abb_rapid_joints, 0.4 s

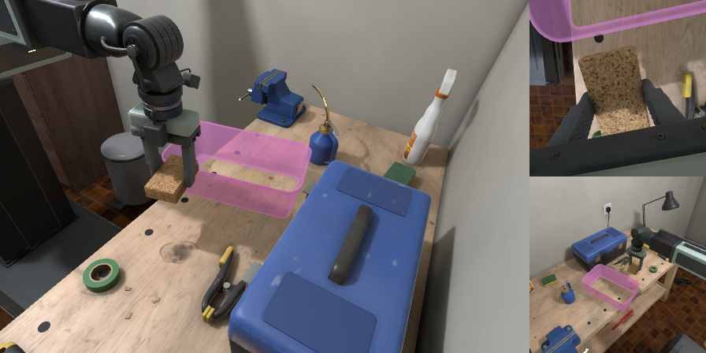R joints -3 100 0 -90 78, 671 28 143, 0 -1 -100, 97 26 0, 61. Torso joints 719. Camera 1036 -319 564, -32 69 -65, 87 48 8
MoveAbsJ [-2.7,100.4,-0.4,-89.7,77.8], vmax, fine, tool0;
g_MoveTo 61.0;
Set_torso [718.8];

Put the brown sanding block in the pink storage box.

MoveAbsJ [-12.0,89.3,-0.1,-89.9,87.7], vmax, fine, tool0;
g_MoveTo 51.5;
